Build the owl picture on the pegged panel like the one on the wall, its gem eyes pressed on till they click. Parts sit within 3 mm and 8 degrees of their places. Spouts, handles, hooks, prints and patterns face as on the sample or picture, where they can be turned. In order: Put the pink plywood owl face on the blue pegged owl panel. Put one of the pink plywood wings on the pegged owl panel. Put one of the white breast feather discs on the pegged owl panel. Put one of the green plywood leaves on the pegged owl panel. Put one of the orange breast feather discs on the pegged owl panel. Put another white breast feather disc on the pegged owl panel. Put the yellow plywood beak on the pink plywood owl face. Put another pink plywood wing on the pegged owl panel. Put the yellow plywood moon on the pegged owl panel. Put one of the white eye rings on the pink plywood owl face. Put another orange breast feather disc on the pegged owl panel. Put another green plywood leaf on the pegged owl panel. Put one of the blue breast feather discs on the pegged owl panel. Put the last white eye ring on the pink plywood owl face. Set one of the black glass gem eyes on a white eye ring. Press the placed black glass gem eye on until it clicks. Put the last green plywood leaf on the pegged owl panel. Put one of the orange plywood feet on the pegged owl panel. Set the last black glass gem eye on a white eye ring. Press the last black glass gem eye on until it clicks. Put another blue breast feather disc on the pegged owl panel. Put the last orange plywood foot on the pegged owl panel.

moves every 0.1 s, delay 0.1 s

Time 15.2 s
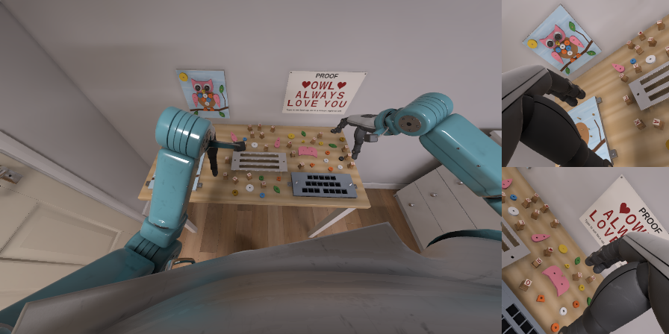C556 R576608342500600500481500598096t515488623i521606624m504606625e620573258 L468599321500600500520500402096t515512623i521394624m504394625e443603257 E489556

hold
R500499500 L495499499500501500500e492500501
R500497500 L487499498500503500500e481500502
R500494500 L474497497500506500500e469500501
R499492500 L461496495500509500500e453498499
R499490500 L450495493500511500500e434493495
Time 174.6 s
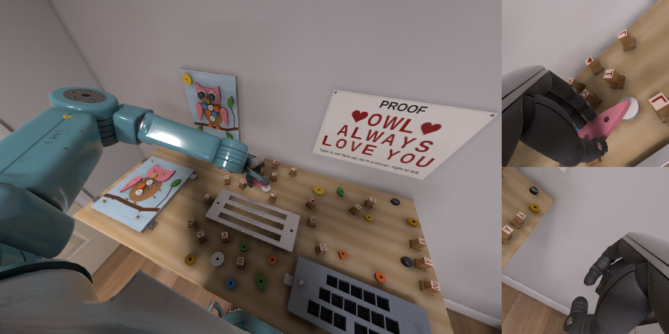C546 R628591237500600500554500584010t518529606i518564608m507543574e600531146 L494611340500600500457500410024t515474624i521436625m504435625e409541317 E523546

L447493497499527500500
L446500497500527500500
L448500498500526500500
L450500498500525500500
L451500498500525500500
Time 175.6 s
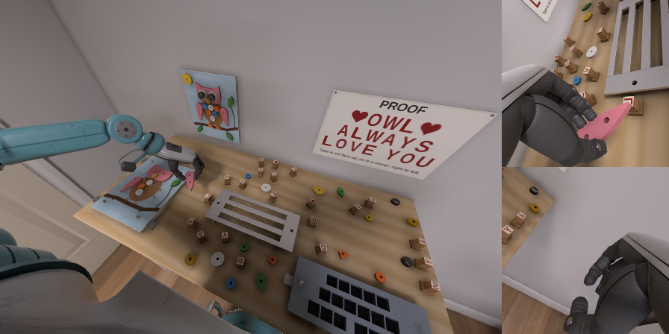C546 R628591237500600500554500584010t518529606i518564608m507543574e601531146 L443607338500600500403500475024t514474624i521437625m504435625e372544283 E523546

L446500497500529500500
L450505497500527501500
L456513497499524501500
L469522498499517501500t502486497i500508498m501506498
L486529499
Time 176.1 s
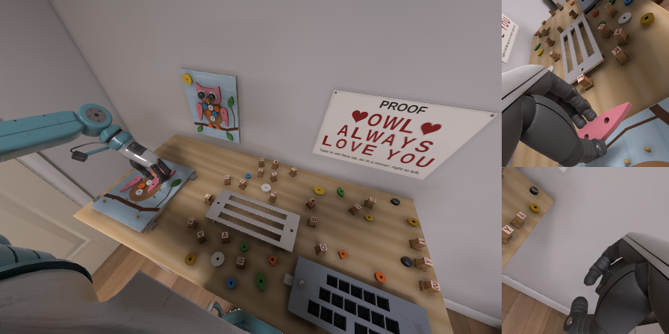C546 R628591237500600500554500584010t518529606i518564608m507543574e601531146 L416609336501600500403501523024t514474625i521437625m504435625e371544281 E523546

L497527500
L500518500
L500509500
hold
hold
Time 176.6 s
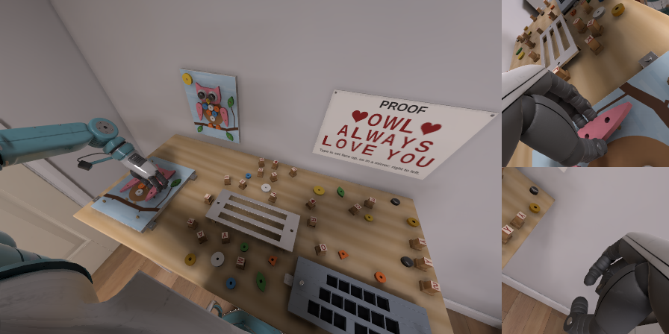C546 R628591237500600500554500584010t518529606i518564608m507543574e601531146 L412620336500600500404500529024t514474625i521437625m505435625e373545284 E523546

hold
L499501500500498500500
L498503500500495500500
L499504500
L500503500
L500503500
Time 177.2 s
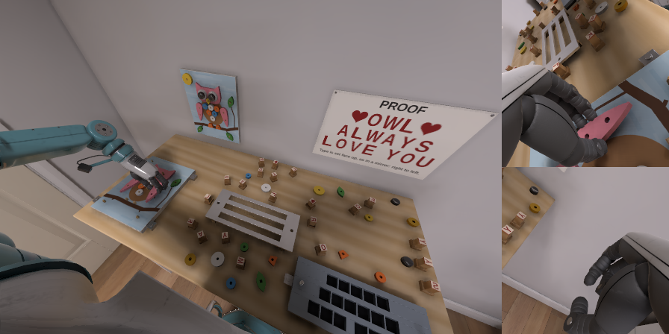C546 R628591237500600500554500584010t518529606i518564608m507543574e601531146 L412621336500600500403500525024t514474625i521437625m505435625e373545284 E523546

L500504500
L500506500
L500507500
L500505500
hold
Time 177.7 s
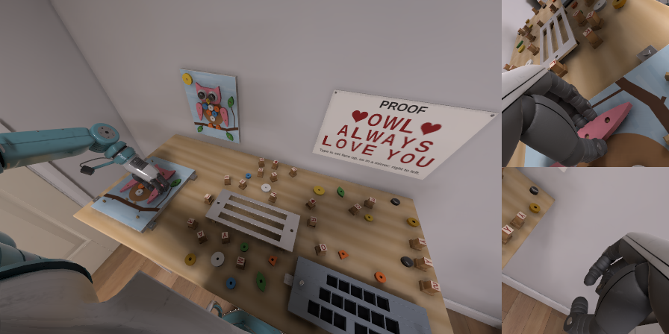C546 R628591237500600500554500584010t518529606i518564608m507543574e601531146 L412624336500600500403500525024t514474625i521437625m505435625e373545285 E523546

hold
hold
L500499500t501493499i500504499m500503499
Lt499500500i500501500m500501500
L500498500t500501500i500499500m500499500
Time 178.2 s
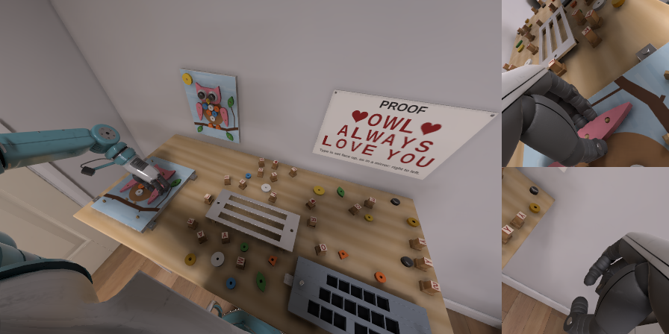C546 R628591237500600500554500584010t518529606i518564608m507543574e601531146 L412624336500600500403500525025t514475625i522436626m504435625e373545285 E523546

L500496500t500501500i500498500m500498500
L500491500t500501500i500497500m500497500
L500485500t500502500i500497500m500497500
L500479500t500503500i500497500m500497500
L500476500t501501500i500496500
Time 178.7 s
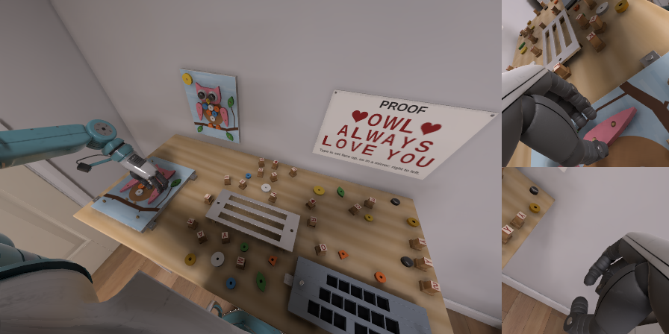C546 R628591237500600500554500584010t518529606i518564608m507543574e601531146 L412619336500600500403500525030t514478625i522433626m504432625e373545283 E523546

L500482500t501499500
L500490500
L500496500
hold
hold
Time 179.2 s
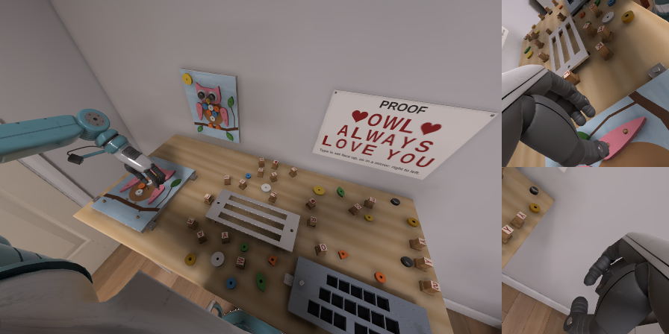C546 R628591237500600500554500584010t518529606i518564608m507543574e601531146 L412613336500600500403500525033t515477625i522430626m504430625e371544281 E523546

hold
Lt500501500i499498500
Lt500508501i498490502m500509494
Lt500520501i497478501m501522478
Lt500530499i495470498m501526459
Lt500527497i497477497m500517460
Lt500518497i496484497
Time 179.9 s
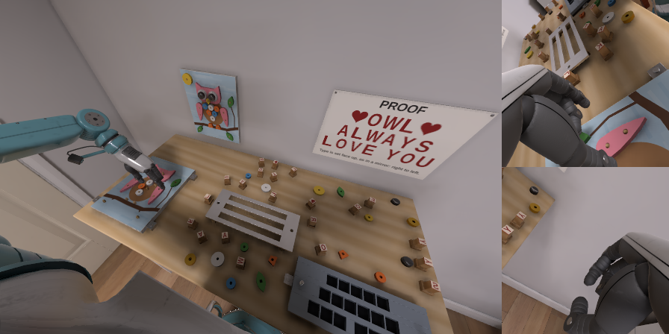C546 R628591237500600500554500584010t518529606i518564608m507543574e601531146 L412613336500600500403500525055t515500626i519404626m504455595e371544281 E523546

Li498494498m501500488
Lm501499494
hold
L504500501500499500500t500495502i499505501
L512500501500498500500t500489501i499510500
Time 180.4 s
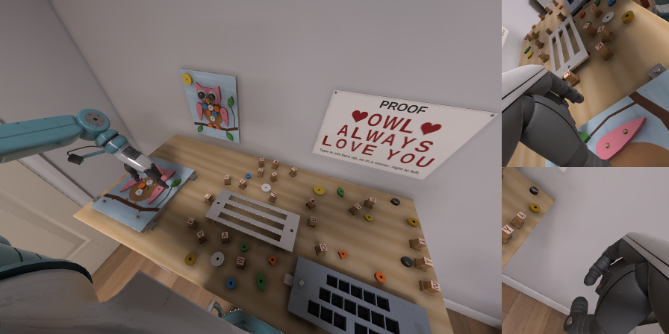C546 R628591237500600500554500584010t518529606i518564608m507543574e601531146 L412613336500600500403500525070t515512623i516398625m506456575e371544281 E523546

L524500501500497500500t500489501i499510500
L537500501500495500500t500488501
L548500501500493500500t500492500i500508490
L556500502500492500500i501511484
L561500502500492500500i501511483
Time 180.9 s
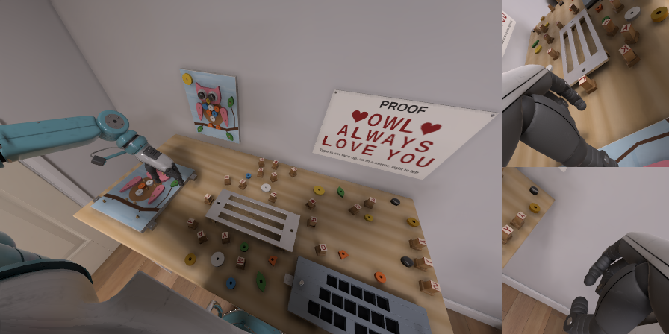C546 R628591237500600500554500584010t518529606i518564608m507543574e601531146 L430613337500600500401500516046t515496626i515415621m506456574e373544284 E523546

L562500502500492500500t500496494i500502492
L562499502501491499500t501490487i500502496e520495528
L562499502501491499500t501489483
L561499502500491499500t501492492
L562501502500492500500t499500504i500504499m500500498
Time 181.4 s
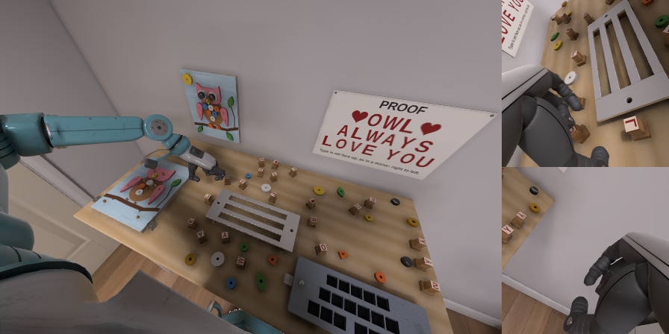C546 R628591237500600500554500584010t518529606i518564608m507543574e601531146 L466613338499600500400499499031t516485610i516423607m506456574e387542302 E523546

L562500502500492500500t499501500i500500501m499500500e541492534
L561500502500491499500t499500498i500501500
L561500503501491499500t500496495i501503499m500500499
L561500502501491500500t500498495i500499500m500500501
L562500502500491500500t500500499i500501500m501500500e554493521
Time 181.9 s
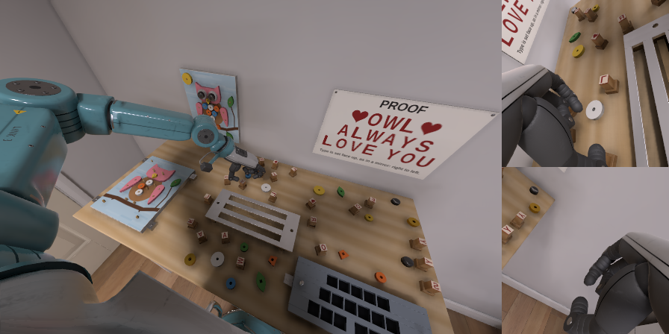C546 R628591236500600500554500584010t518529606i518564608m507543574e600531146 L495613339499600500401499486028t515484610i517426607m506456573e405539315 E523546

L562500503500491499500t500501498i499497501m500500501e557495517
L561500503501491499500e558498512
L561500503501491500500i500498500e557501507
L561500503501491500500e559505503
L561501504500491500500e560507498
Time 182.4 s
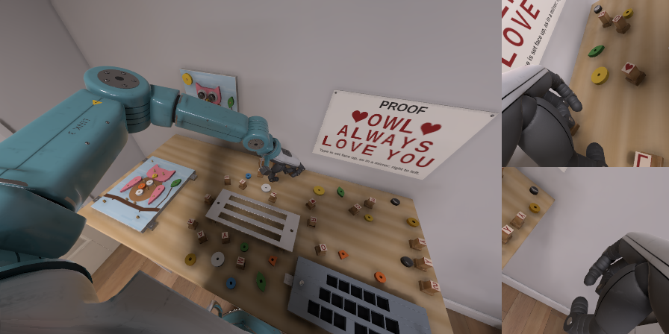C546 R628591237500600500554500584010t518529606i518564608m507543574e601531146 L528613339500600500404499470030t516484607i516423608m506456574e436537324 E523546

L560502504500491500500
L558503504501491500500
L548509503501492500500
L531518502501495499500
L515521502501497499500
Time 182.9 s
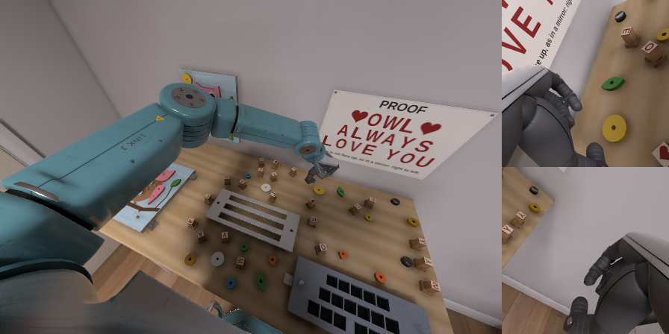C546 R628591237500600500554500584010t518529606i518564608m507543574e600531146 L557616340499600499410499457030t516484607i516423608m506456574e466543319 E523546

L504516503
L500509503
L499504501
hold
hold
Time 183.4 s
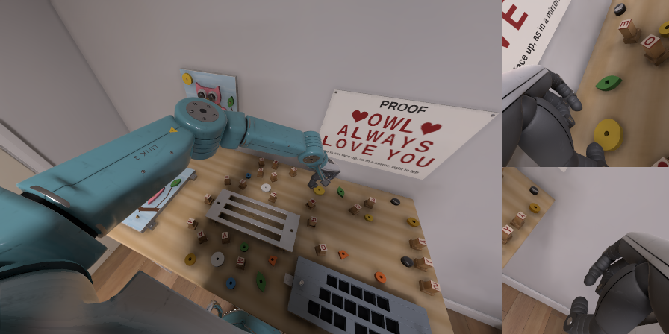C546 R628591237500600500554500584010t518529606i518564608m507543574e600531146 L559621341500600500410500456030t516484607i516423608m506456574e471549317 E523546

hold
L501507501
L503515500e507507496
L503523499
L501526500
L500521500
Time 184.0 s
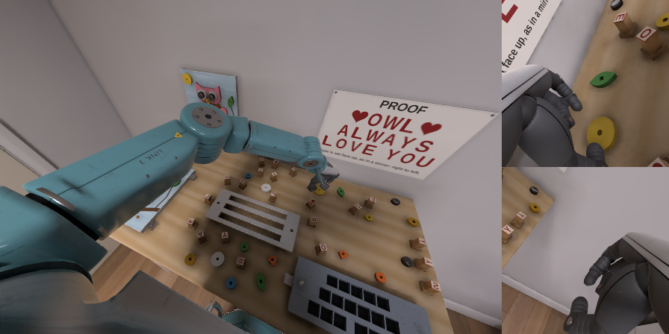C546 R628591237500600500554500584010t518529606i518564608m507543574e600531146 L560627341500600500410500456030t516484607i516423608m506456574e473551316 E523546

L500512501
hold
L500501500
hold
hold
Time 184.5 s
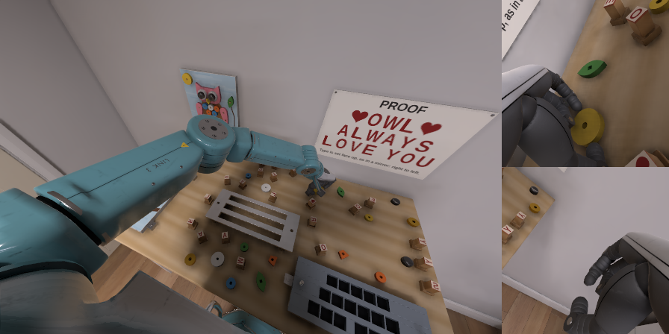C546 R628591236500600500554500584010t518529606i518564608m507543574e600531146 L560633341500600500410500456030t516484607i516423608m506456574e474556314 E523546

Lt500499499i500503500
Lt501493499i500505500
hold
Lt501495500i501505500
Lt500502500i500501500
Lt500500499i501503499m500500499
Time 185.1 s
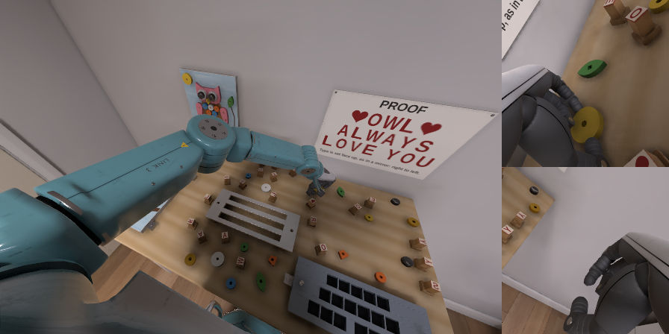C546 R628591237500600500554500584010t518529606i518564608m507543574e600531146 L560633341500600500410500456022t516479607i517427608m506456574e474556314 E523546

Lt500496499i501505498m500500497
Lt500494499i501506498
Lm500500497
Lt501493498i501507498m500500497
Lt501492498m500500497
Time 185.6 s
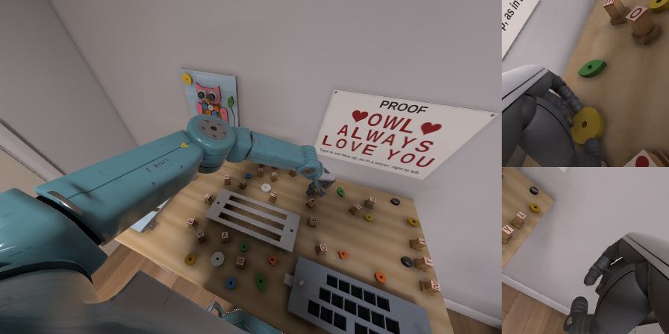C546 R628591237500600500554500584010t518529606i518564608m507543574e600531146 L560633341500600500410500456022t516479606i517429607m506456570e474556314 E523546

Li501507498m500500497
Lm500500497
L500498500
L500491500m500500497
L498482501
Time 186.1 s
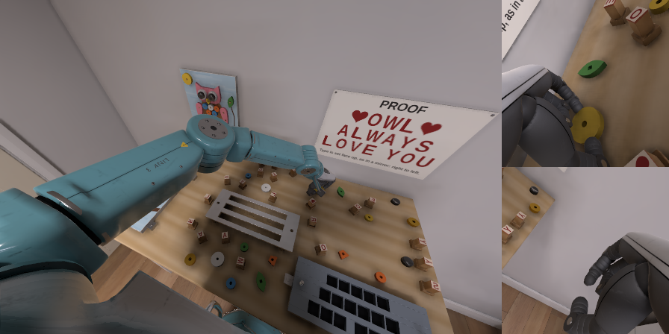C546 R628591236500600500554500584010t518529606i518564608m507543574e600531146 L560632341500600500410500456021t516478606i517429607m506456567e474556314 E523546

L489472503m500500497
L476466505499498501500e473468514
L460469508499497501500
L446478511500496500500
L438489513500496500500
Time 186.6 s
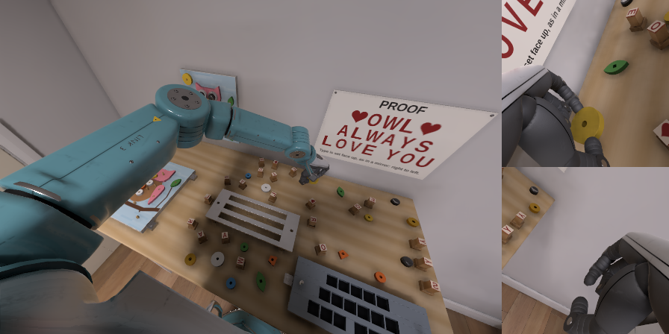C546 R628591237500600500554500584010t518529606i518564608m507543574e600531146 L548618344500600500412500453021t516478606i517429607m506456563e463544320 E523546

L435496513499495500500e441488507
L435500513499495501500e443491502
L436500513499495501500e445495498
L435501514499495501500e444495493
L435500514500496500500e446495489
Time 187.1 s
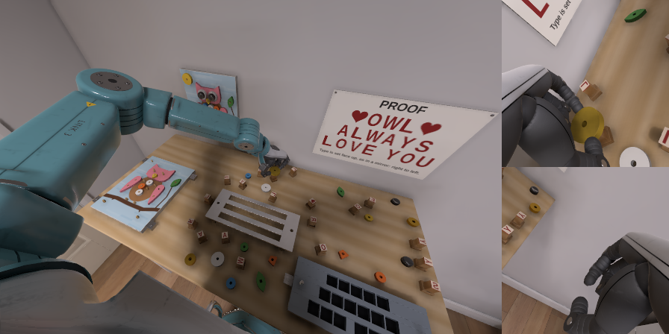C546 R628591237500600500554500584010t518529606i518564608m507543574e600531146 L514616351500600500416500445021t516478606i517429607m506456563e432538323 E523546

L436500513500496500500e448496485
L437501513500495501500e451499482
L437500514499495501500e452504478
L436500514499495500500
L436500513500495500500
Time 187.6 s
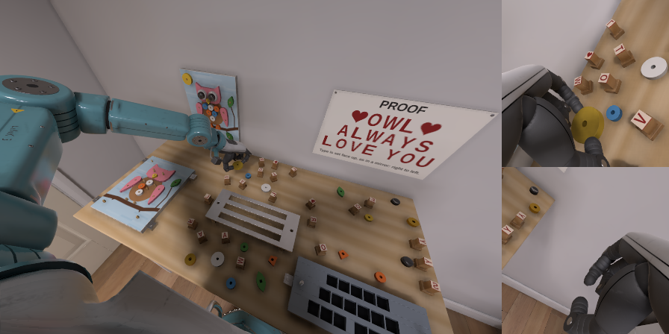C546 R628591237500600500554500584010t518529606i518564608m507543574e600531146 L480616358500600500421500438021t516478606i517429607m506456563e404538315 E523546

L436501513500496501500
L436500514500496501500
L436500514500495500500
L436500514500495500500
L436500514500496501500
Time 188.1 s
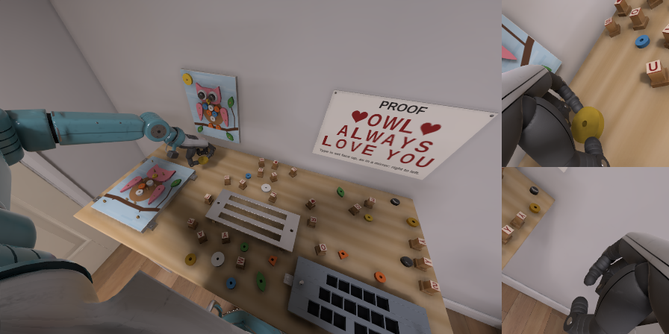C546 R628591237500600500554500584010t518529606i518564608m507543574e601531146 L446616365501600500427500431021t516478606i517429607m506456563e385541301 E523546

L436500514500496501500
L436500514500495501500
L436500514500495501500
L436501513500496500500
L438502513500496500500
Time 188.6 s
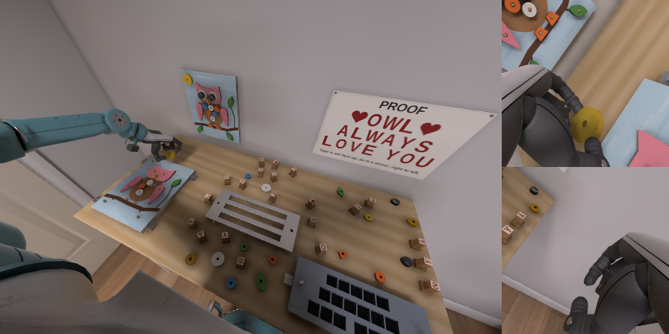C546 R628591237500600500554500584010t518529606i518564608m507543574e601531146 L412616373500600500433500425021t516478606i517429607m506456563e378544292 E523546

L444505512500496501500
L459514509500497501500e509502512
L475521506e511505514
L489518504501499501500e507507509
L497513501
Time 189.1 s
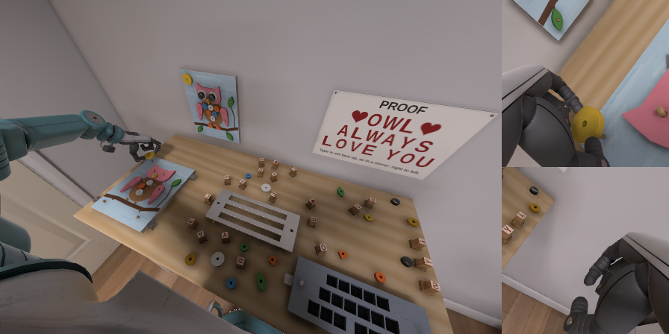C546 R628591237500600500554500584010t518529606i518564608m507543574e601531146 L390622377500600499437500422021t516478606i517429607m506456563e381546295 E523546

L499505500
hold
hold
L501503499
L500506499
L500506499
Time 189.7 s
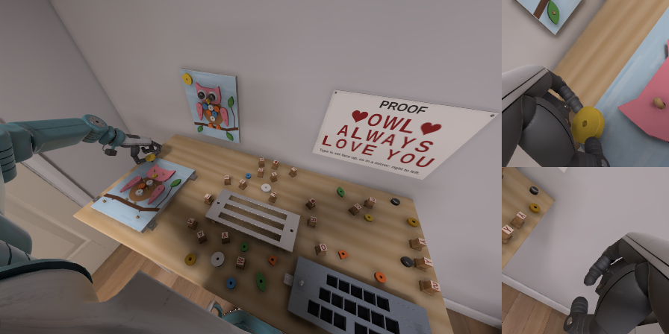C546 R628591237500600500554500584010t518529606i518564608m507543574e601531146 L389625377499600500437500422021t516478606i517429607m506456563e382547296 E523546

L500504500
L500503500
L500504500
L500506500
L500508500e501508500
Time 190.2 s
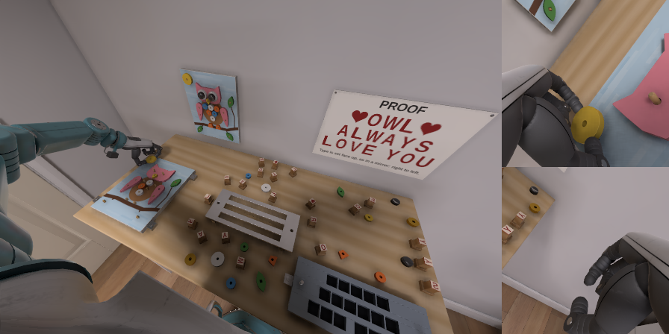C546 R628591237500600500554500584010t518529606i518564608m507543574e601531146 L389627377499600500437500422021t516478606i517428607m506456563e382548297 E523546

L500506499e500506500
L500502499
hold
hold
L500499500500500499500t501497499i501504499
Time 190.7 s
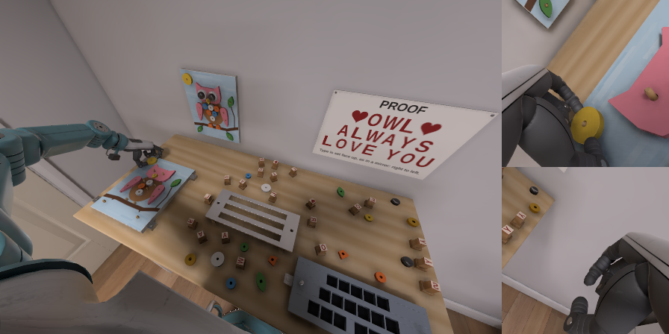C546 R628591237500600500554500584010t518529606i518564608m507543574e601531146 L389629377499600500437500422021t516478606i517428607m506456563e383550297 E523546

Lt501500500i500501500
L500498500t500501500i500499500
L500495500t500502500i500499500
L500489499t499503500i500498500
L503482499t499503500
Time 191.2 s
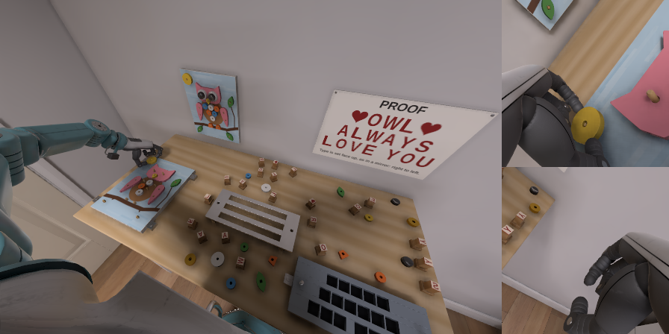C546 R628591237500600500554500584010t518529606i518564608m507543574e601531146 L389628377500600500437500422024t516480606i517426608m506456563e382550297 E523546

L514474496500502500500i499498500m500500501
L529471493500505500500t500501500m500501505
L545479488500508500500m500501507
L558491485500510500500m500501507
L564498483500511500500m500500506
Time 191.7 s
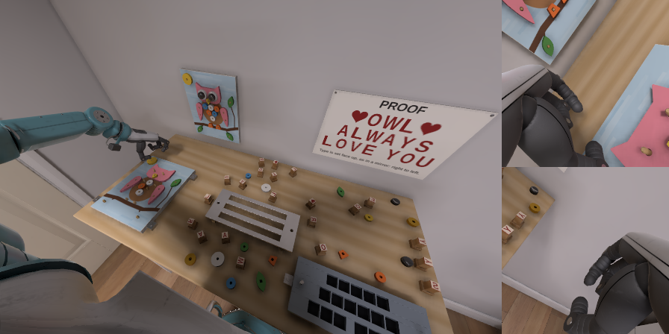C546 R628591237500600500554500584010t518529606i518564608m507543574e601531146 L404616373500600500431500427027t516482607i516424608m506457569e378545291 E523546

L565499483500511499500m500499504
L564499483500510499500
L564500482500510500500
L564500482500511500500m500500501e513496517
L565500483499511499500e519495523
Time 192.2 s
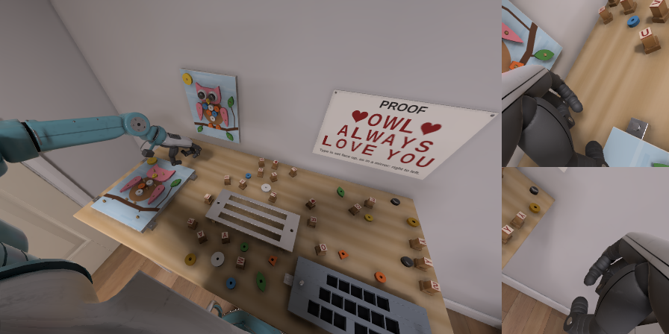C546 R628591237500600500554500584010t518529606i518564608m507543574e601531146 L438616364499600501419500442027t516482607i516424608m506456574e380545294 E523546

L564500483499511499500
L564501482500511500500
L564500483500511500500
L564500483500510499500e534497527
L564500483500510499500
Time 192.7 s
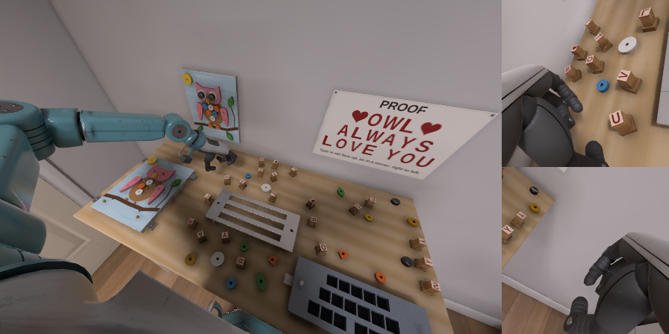C546 R628591237500600500554500584010t518529606i518564608m507543574e601531146 L472616355500600500409500460027t516482607i516424608m506457574e392543307 E523546

L563499483500511500500
L562499483500511500500
L558501484500510499500e545500519
L545507488500507499500
L531511492500505500500
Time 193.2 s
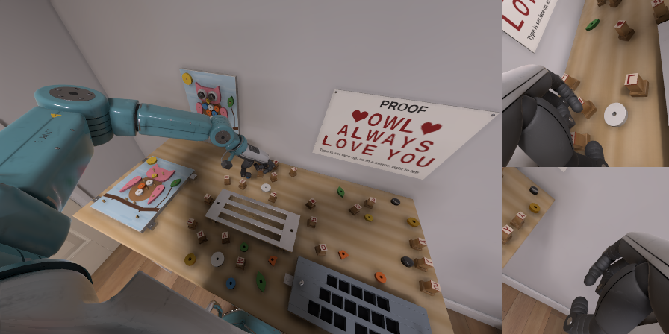C546 R628591236500600500554500584010t518529606i518564608m507543574e600531146 L506617346500600500402500478027t516482607i516424608m506457574e418543321 E523546

L515512496
L505509499
L500505500
L499502500
hold
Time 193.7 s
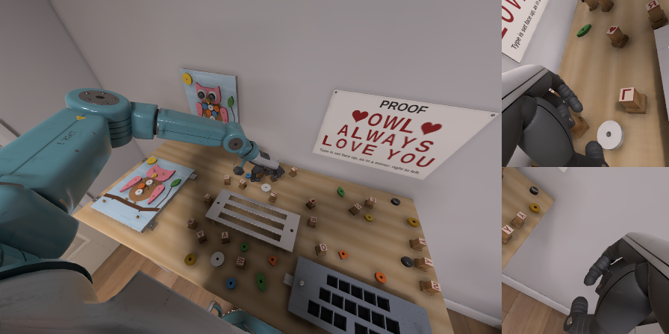C546 R628591236500600500554500584010t518529606i518564608m507543574e600531146 L510621344500600500402500480027t516482607i516424608m506457574e423546322 E523546

hold
L501507499
L502516498
L502524498
L501527499
L501522500
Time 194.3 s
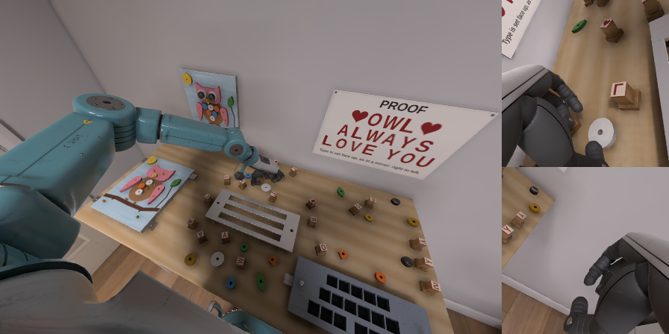C546 R628591236500600500554500584010t518529606i518564608m507543574e600531146 L510627344500600500402500480027t516482607i516424608m506457574e424549322 E523546

L500513500
L500505500501500499500
L500501500
hold
hold
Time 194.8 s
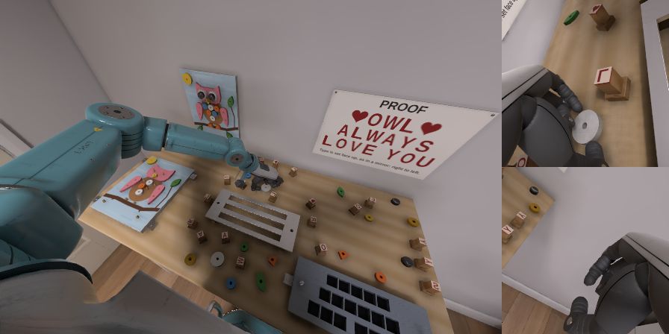C546 R628591236500600500554500584010t518529606i518564608m507543574e600531146 L511633344501600500402501480027t516482607i516424608m506457574e425553322 E523546

Lt501495500i501505500
hold
Li501505500
Li500505500
Lt500501499i500502499
Lt500499499i501504498m500500498
Lt500495498i501505497m500500497
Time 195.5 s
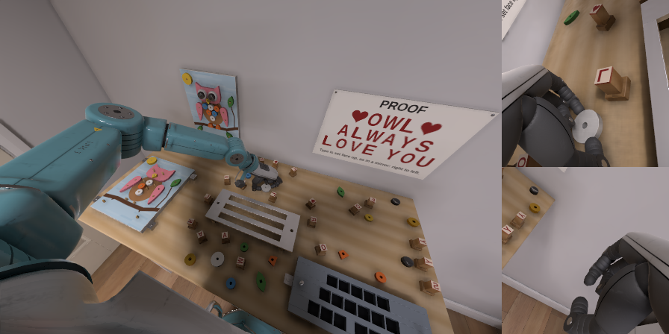C546 R628591236500600500554500584010t518529606i518564608m507543574e600531146 L511633344501600500402501480021t517479607i517430608m506457574e425553322 E523546

Lt500494499i501505498m500500497
Lt501493499i501507499m500500497
Lm500500497
Lm500500497
Lt500493498m500500497
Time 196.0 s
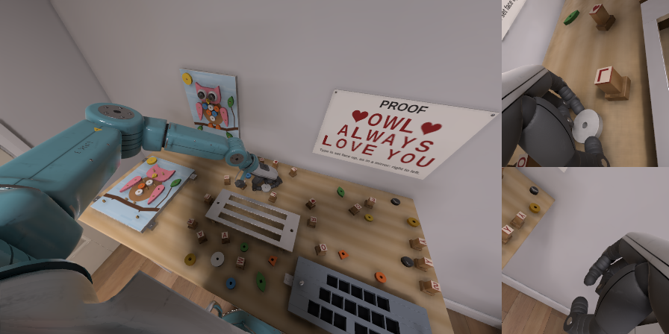C546 R628591236500600500554500584010t518529606i518564608m507543574e600531146 L511633344501600500402501480019t517478607i517431608m506456570e425553322 E523546

Li501508497m500500497
L500496500
L500488500m500500497
L494478501500499500500e492484500
L485468503500498500500
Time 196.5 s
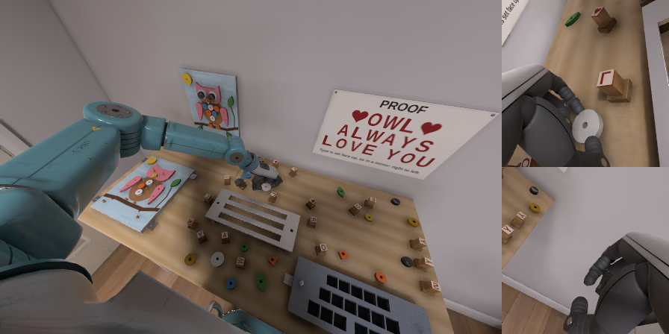C546 R628591236500600500554500584010t518529606i518564608m507543574e600531146 L511631344501600500402501480019t517478607i517431608m506456566e425552322 E523546

L471466504500496500500m500499498
L456472506499493500500
L446482508499491500500
L441492509500491500500e454494477
L440498510500491501500
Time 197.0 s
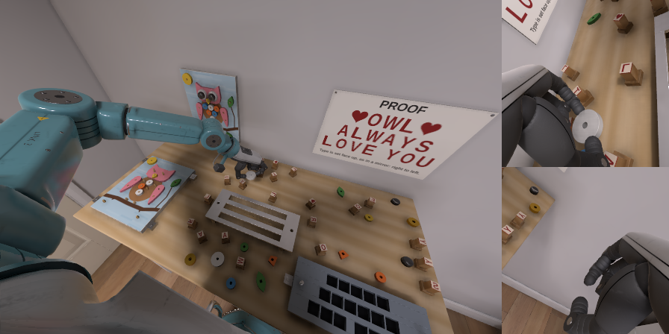C546 R628591237500600500554500584010t518529606i518564608m507543574e600531146 L493617347501600500404501471020t517478607i517431608m506455563e407543316 E523546

L440500510500491501500
L439501509500490500500
L439501509499490500500
L439501509499491500500
L439500510500491501500
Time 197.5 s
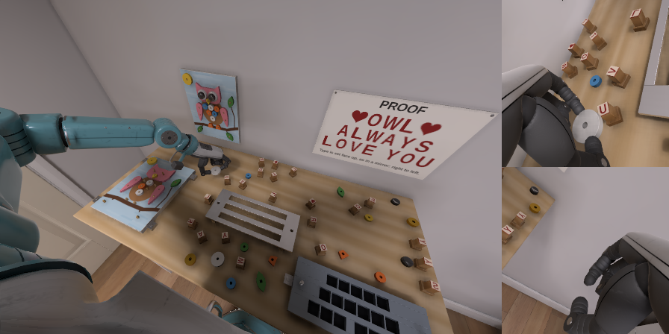C546 R628591237500600500554500584010t518529606i518564608m507543574e601531146 L461616352501600500411501454020t517478607i517431608m506455563e385544301 E523546

L439501510500490501500
L440500509500490500500
L439500509500490500500
L439500510500491501500
L440500510500491501500
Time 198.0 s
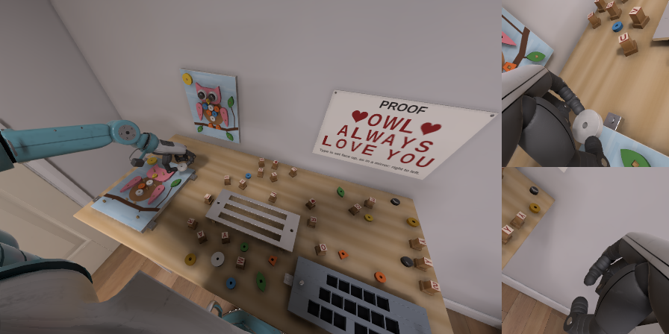C546 R628591237500600500554500584010t518529606i518564608m507543574e601531146 L428616357501600500420501439020t517478607i517431608m506455563e374544286 E523546

L442501509500491500500
L451504508500492500500
L465511505500494501500
L480514503500496501500
L492511502
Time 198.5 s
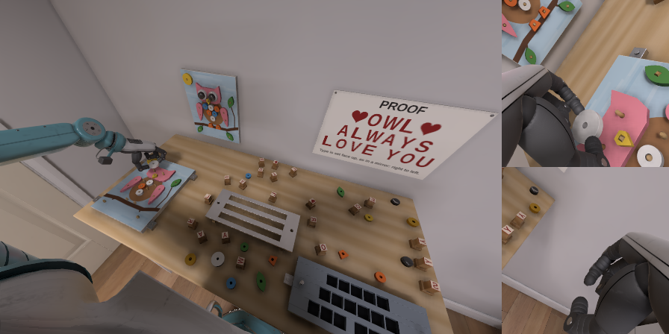C546 R628591237500600500554500584010t518529606i518564608m507543574e601531146 L401618361501600500430501429020t517478607i517431608m506455563e371544280 E523546

L498507501
hold
hold
hold
hold
